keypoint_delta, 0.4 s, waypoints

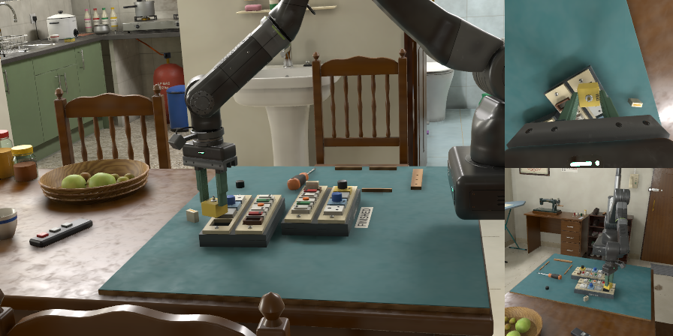R -114 466 1484, 0 100 0, -81 0 59, 39. Base. Camera 573, -2 26 96, 100 7 0

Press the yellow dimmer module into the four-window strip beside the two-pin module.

R511507509473500530526500470 B500500500
